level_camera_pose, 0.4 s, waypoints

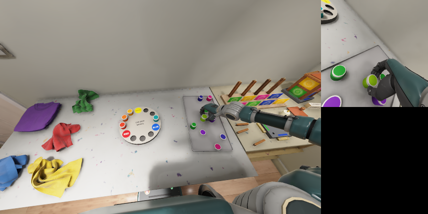R 296 606 386, 0 100 1, -36 -1 93, 32, tips 16 24 124, 24 72 125, 6 71 125, -10 43 56, -22 42 51. Base. Camera 653, 0 79 61, 100 0 0
R574652347500600501464499593032t500500500i500500500m500500500r500500500l500500500 B500500500

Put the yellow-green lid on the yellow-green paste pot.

R574654347500600501464499593044t500494500i499504500m500506500r500499502l501499500
